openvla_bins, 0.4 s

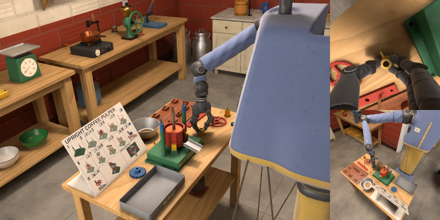R 214 104 1967, 7 88 47, -93 23 -29, 18, tips 0 -21 176, 15 20 177, -15 20 177. Base. Camera 1057, -6 -88 -47

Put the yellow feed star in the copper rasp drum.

127 121 124 128 128 128 5 128 130 127 128 127 127 128 126 127 128 128 128
